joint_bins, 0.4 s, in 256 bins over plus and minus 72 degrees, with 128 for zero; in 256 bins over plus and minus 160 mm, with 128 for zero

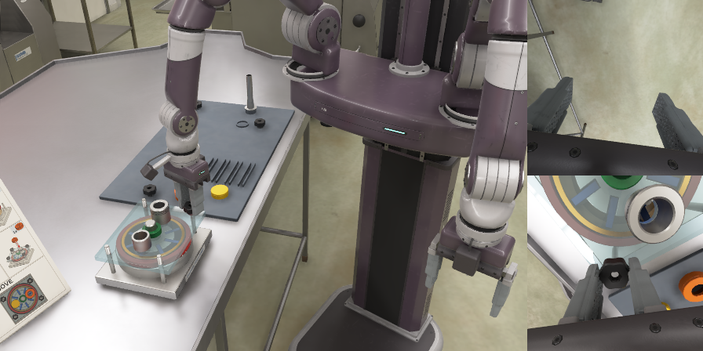R joints 17 33 43 91 0 13 163, 392 -291 912, 0 0 -100, -1 -100 0, 32. L joints 21 26 27 108 0 19 -21, 377 311 993, 0 0 -100, 0 100 0, 94. Torso joints 828. Base. Camera 1026 430 1630, -64 -52 -56, -61 79 -3

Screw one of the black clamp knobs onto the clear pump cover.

128 128 128 128 128 128 128 118 128 128 128 128 128 128 128 255 128 128 128 128
